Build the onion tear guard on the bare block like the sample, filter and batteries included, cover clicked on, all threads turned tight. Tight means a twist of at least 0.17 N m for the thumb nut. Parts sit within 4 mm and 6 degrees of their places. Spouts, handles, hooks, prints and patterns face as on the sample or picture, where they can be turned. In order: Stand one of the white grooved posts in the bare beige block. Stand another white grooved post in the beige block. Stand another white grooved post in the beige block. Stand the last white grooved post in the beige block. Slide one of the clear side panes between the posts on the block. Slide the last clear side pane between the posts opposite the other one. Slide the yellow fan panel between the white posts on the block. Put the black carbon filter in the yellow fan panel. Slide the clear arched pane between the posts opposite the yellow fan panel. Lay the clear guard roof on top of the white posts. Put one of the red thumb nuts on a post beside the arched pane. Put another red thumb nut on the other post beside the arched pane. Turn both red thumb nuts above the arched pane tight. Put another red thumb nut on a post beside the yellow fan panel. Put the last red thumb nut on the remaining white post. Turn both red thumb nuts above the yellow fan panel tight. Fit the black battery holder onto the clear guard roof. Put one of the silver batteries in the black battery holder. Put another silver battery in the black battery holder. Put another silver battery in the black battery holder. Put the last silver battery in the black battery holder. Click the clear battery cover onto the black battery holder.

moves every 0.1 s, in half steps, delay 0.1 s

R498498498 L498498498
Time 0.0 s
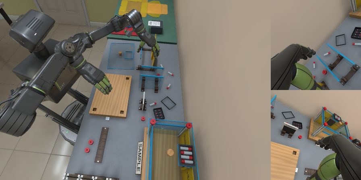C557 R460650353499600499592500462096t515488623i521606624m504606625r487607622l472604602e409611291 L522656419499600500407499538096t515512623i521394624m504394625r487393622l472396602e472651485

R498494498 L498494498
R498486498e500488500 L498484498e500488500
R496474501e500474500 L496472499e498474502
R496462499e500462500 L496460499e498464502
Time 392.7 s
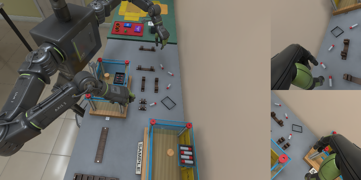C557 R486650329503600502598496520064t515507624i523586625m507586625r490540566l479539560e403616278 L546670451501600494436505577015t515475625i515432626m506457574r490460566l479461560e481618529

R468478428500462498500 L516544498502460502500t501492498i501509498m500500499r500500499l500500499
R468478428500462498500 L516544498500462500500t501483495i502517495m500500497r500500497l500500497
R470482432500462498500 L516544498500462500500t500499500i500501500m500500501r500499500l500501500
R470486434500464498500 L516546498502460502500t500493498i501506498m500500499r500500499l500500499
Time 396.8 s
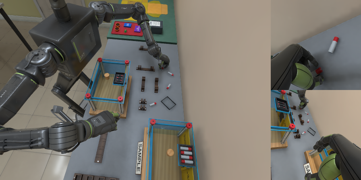C557 R474648300506600507573491568064t515507624i523586625m507586625r490540566l479539560e383617280 L562721450500600501404500473014t514474624i515433625m506456574r490460566l478461560e507638504

L500498502
hold
hold
hold
Lt500494500i500504500
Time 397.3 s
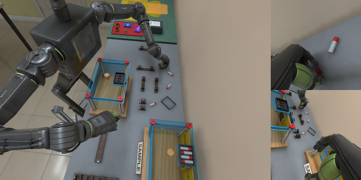C557 R474648300505600507573492568064t515507624i523586625m507586625r490540566l479539560e383617280 L562721450500600501404500473014t515474625i515433625m506456574r490460566l478461560e507638504

hold
Lt500494500i500504500
Lt500495500i500504500
Lt500495500i500504500
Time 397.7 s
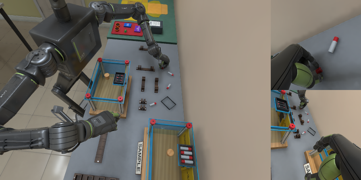C557 R474648300505600507573491568064t515507624i523586625m507586625r490540566l479539560e383617280 L562721450500600501404500473007t515469625i515437625m506456574r490460566l478461560e507638505

Lt500495500i500505500
Li500503500
Lt501495498i501504498l500500499
Lt501490496i502509496m500500497r500500497l501500498
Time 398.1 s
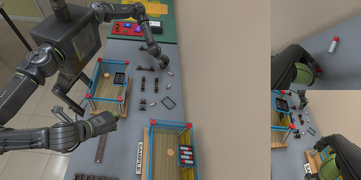C557 R474648300505600507573491568064t515507624i523586625m507586625r490540566l479539560e383617280 L562721450500600501404500473003t515466625i515440626m506456574r490460566l478461560e507638505

Lt501487495i502512495l501500497
Lm500500497r500500497
Lm500500497r500500497l501500497
Li502511497m500500497r500500497
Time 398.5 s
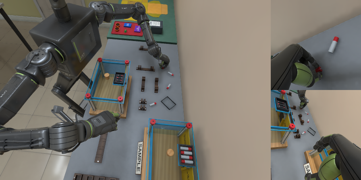C557 R475648300505600507573492568064t515507624i523586625m507586625r490540566l479539560e383617280 L562721450500600501404500473001t515464624i516441625m506456571r490460563l479461557e507638505

Lm500500497r500500497l500499498
Lm500500497r500500497l500500498
L500492500
L500468500t502488496m500500497r500499498l500499498
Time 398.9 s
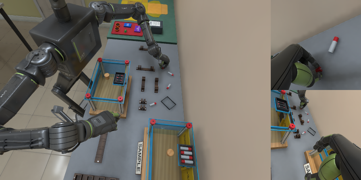C557 R474648300505600507573491568064t515507624i523586625m507586625r490540566l479539560e383617280 L562721450500600501404500473001t515464624i516441625m506456567r490460559l479461554e507638505

L498440500500502500500
L492412497498506500500m500500497r499499498
L480402489498512500500
L464418477496522503500m500499498r500499499l500499499
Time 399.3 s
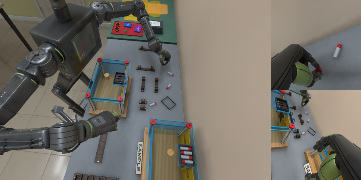C557 R475648300505600507573492568064t515507624i523586625m507586625r490540566l479539560e383617280 L561707449500600500403500476001t515464624i516441625m507456564r490459557l479459552e505633508

L453440464497530505500
L446456459495534505500
L441464456495538505500r499499499
L439468456495540507500
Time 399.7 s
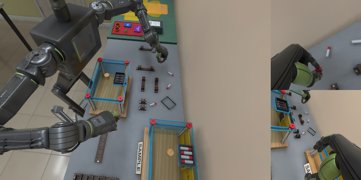C557 R474648300505600507573491568064t515507624i523586625m507586625r490540566l479539560e383617280 L552695442497600498400497495001t515464624i516441625m507455563r490458557l478458551e502628513

L439466456495538507500
L441466456493538505500
L441466456493538505500
L439468456493538505500
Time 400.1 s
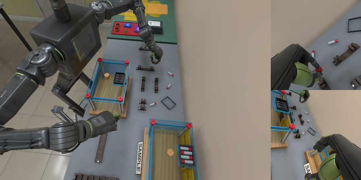C557 R474648300505600507573492568064t515507624i523586625m507586625r490540566l479539560e383617280 L538688431492600495404493527001t515464624i516441625m507455563r490458556l478458551e501626515

L439468456495538505500
L441466456495540505500
L441466456495540505500e512488488
L439468456493538507500e514488486
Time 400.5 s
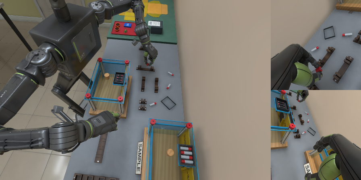C557 R474648300505600507573491568064t515507624i523586625m507586625r490540566l479539560e383617280 L526682422487599494414492551001t515464624i516441625m507455563r490458556l478458551e501625514

L439468456493538507500e517492479
L439466454495538505500e523492477
L439466456495538505500
L441466456495538505500
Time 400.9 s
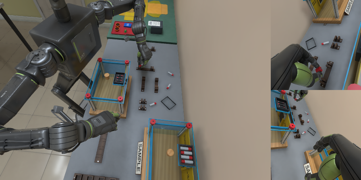C557 R474648300505600507573492568064t515507624i523586625m507586625r490540566l479539560e383617280 L512674411481598495435492576001t515464624i516441625m507455563r489458556l478458551e505623510

L441468454493538505500
L439468454493540505500
L439466456495540507500
L441466456495538507500
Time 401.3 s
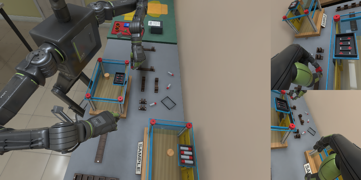C557 R474648300505600507573491568064t515507624i523586625m507586625r490540566l479539560e383617280 L501668402477597496457493590001t515464624i516441625m507455563r489458556l478458551e511622502

L441468456493538505500
L441472456493538505500e528490441
Re500500500 L441476458495538505500t503489497i501512496r500499500
L446484461495534505500
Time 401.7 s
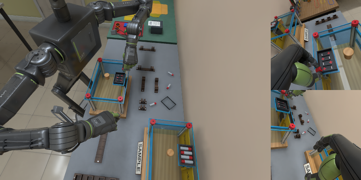C557 R474648300505600507573492568064t515507624i523586625m507586625r490540566l479539560e383617280 L488662392472596500484496599001t515464624i516441625m507455563r489458556l478458551e518620490

L455496468495530505500
L469506480496522503500
L482516490498512502500
hold
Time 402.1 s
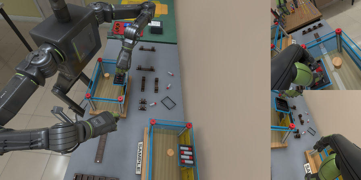C557 R474648299506600507573491568064t515507624i523586625m507586625r490540566l479539560e383617280 L478661385470595504507498600002t516465624i516441625m507455563r490457556l478458551e522622478

L498502502
L501500504498500500500t501488496
hold
L498498502
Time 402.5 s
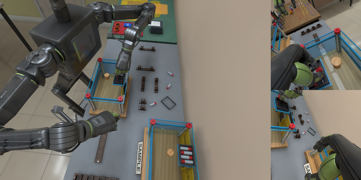C557 R474648300506600507573491568064t515507624i523586625m507586625r490540566l479539560e383617280 L478663384470595503509499600002t516465624i516441625m507455563r490457556l478458551e522623478

hold
hold
L499498504
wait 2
L499500504500504498500
L499504504497508494500
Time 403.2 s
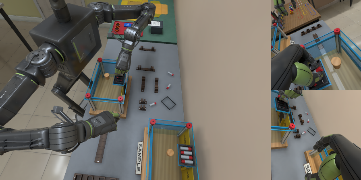C557 R474648300505600507573491568064t515507624i523586625m507586625r490540566l479539560e383617280 L478662384470595503509500600002t516465624i516441625m507455563r490457556l478458551e522624478

L499510504497508494500t500488496
L499514504497506496500
L501514504
L502514502
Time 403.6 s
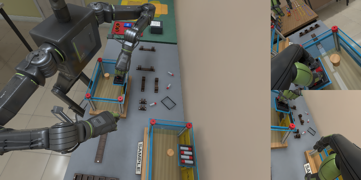C557 R474648299505600507573491568064t515507624i523586625m507586625r490540566l479539560e383617280 L478665385473596503514501599002t516465624i516441625m507455563r490457556l478458551e522625478

L506510501
L506506501
L505502503
hold
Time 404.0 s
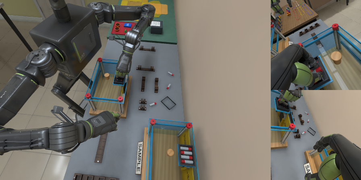C557 R474648299506600507573491568064t515507624i523586625m507586625r490540566l479539560e383617280 L479667385473596503514501599002t516465624i516441625m507455563r490457556l478458551e522626478

hold
L500498502
Lt500491497i501509497
Lt500497499i500503499
Lt500501500i500499500
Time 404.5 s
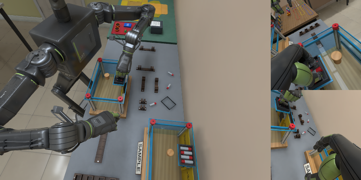C557 R474648300506600507573491568064t515507624i523586625m507586625r490540566l479539560e383617280 L479667385473596503514501599002t516465624i516441625m507455563r490457556l478458551e522626478

Lt500503500i500497500
Lt500504500i500496500
Lt500504500m500500501
Li500499500m500500502r500500503l500502504
Lm500501507r500501504l500501503
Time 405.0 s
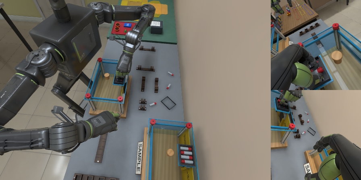C557 R475648299505600507573491568064t515507624i523586625m507586625r490540566l479539560e383617280 L479667385473596503514501599008t516469624i516437625m507455563r490457556l478458551e522626478

Lm500501504r500502507l501502506
L500498502t499500500i499500500m500501507l501501504
Lm500500505r500500503l501501504
L500496502m500500505r500500502
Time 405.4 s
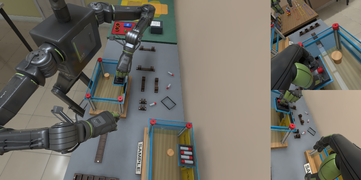C557 R474648300506600507573491568064t515507624i523586625m507586625r490540566l479539560e383617280 L479667385473596503514501599009t516470624i516436625m507456568r490459562l478461556e522626478

hold
L499496504l500500501
Lr500501501
hold
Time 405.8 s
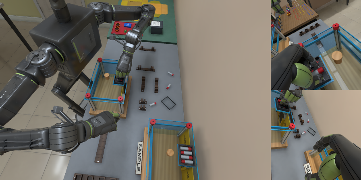C557 R474648299505600507573491568064t515507624i523586625m507586625r490540566l479539560e383617280 L480667385473596503514501599009t515470624i515436625m507456574r490459565l479461559e522626479

hold
L500494502t500495500i500505500
L500488502500500498500
L500490502499500496500t500495500i500505500
L500494500499500496500t500495500i501505500
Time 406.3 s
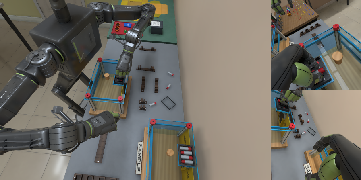C557 R474648299505600507573491568064t515507624i523586625m507586625r490540566l479539560e383617280 L480666385474596503514501599003t515466624i516440626m507456574r490460566l478461560e522626478

L500498502499500496500t500495500i501505500
L500498502499500494500t500495500i501506500
L500498502t500495500i500506500
L500498502499500496500t500497499i500503499e502488498
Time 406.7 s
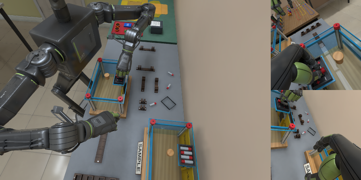C557 R474648299505600507573491568064t515507624i523586625m507586625r490540566l479539560e383617280 L480665384477597503514501599000t515460625i516446626m507456574r490460566l478461560e522625478

L500498502501500494500t501488496i502513495m500500499r500500499l501500499e504488497
L500498502t502485494i503515494m500500497r500500497l501500497e501494492
L500498500499500496500t500496499i500501500e501496496
L502500502499500496500i499498501m500500498r500499498l500499498
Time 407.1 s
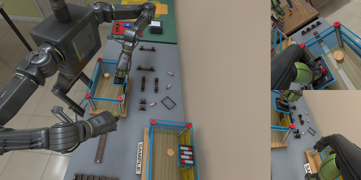C557 R474648300505600507573491568064t515507624i523586625m507586625r490540566l479539560e383617280 L481665384480598503514500599000t515461625i518452625m507456572r490460564l479461558e522623477

L501508504499500496500t500496499m499500500r500499500l500499500
L498512502t501493498i501503499r500500501
L498520502i501504498m500500499r500500499l500500499
L498522502t502485495i502512495
